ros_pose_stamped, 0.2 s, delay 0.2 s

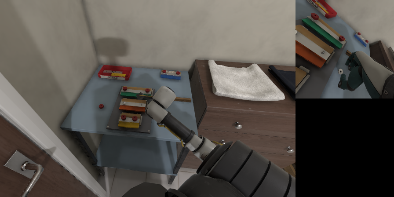R 407 -425 27, 0 0 -100, 70 -71 0, 19, tips 17 23 106, 17 71 107, 7 44 74, -10 40 66, -21 39 60. Base. Head -39 44. Camera 68 -57 611, 53 -45 -72, -63 -77 2
pose: {position: {x: 0.4072, y: -0.4250, z: 0.0267}, orientation: {x: -0.925, y: -0.379, z: 0.000, w: 0.000}}
gripper: {position: 0.0191}
thumb: {thumb_x: 0.0169, thumb_y: 0.0229, thumb_z: 0.1063}
index: {index_x: 0.0170, index_y: 0.0706, index_z: 0.1073}
middle: {middle_x: 0.0066, middle_y: 0.0436, middle_z: 0.0741}
ring: {ring_x: -0.0098, ring_y: 0.0403, ring_z: 0.0660}
little: {little_x: -0.0214, little_y: 0.0390, little_z: 0.0595}
base: {forward: 0.0000, left: 0.0000, turn_left: 0.000}
head: {pan: -0.688, tilt: 0.771}

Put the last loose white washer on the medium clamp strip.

pose: {position: {x: 0.4083, y: -0.4245, z: 0.0011}, orientation: {x: -0.925, y: -0.379, z: 0.000, w: 0.001}}
gripper: {position: 0.0196}
thumb: {thumb_x: 0.0168, thumb_y: 0.0225, thumb_z: 0.1066}
middle: {middle_x: 0.0066, middle_y: 0.0435, middle_z: 0.0737}
ring: {ring_x: -0.0098, ring_y: 0.0403, ring_z: 0.0655}
little: {little_x: -0.0212, little_y: 0.0389, little_z: 0.0595}
base: {forward: 0.0000, left: 0.0001, turn_left: 0.000}
head: {pan: -0.686, tilt: 0.772}
